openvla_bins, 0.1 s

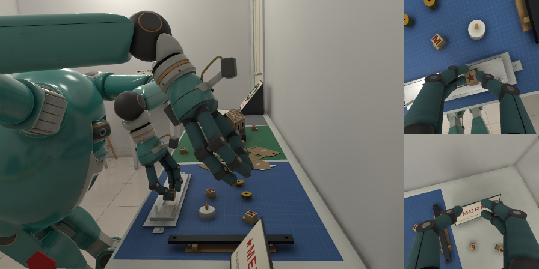R 53 44 403, 57 81 -12, -38 14 -91, 33, tips 0 -26 145, 12 25 147, -12 25 147. L -80 141 736, 40 89 21, -41 37 -83, 14, tips 0 16 146, 12 -13 146, -12 -16 147. Base. Camera 379, -6 -96 -26

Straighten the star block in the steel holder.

128 128 128 128 128 128 69 128 128 128 128 128 128 128 128 128 128 130 127 133 129 134 22 128 128 128 128 128 128 128 128 128 128 128 128
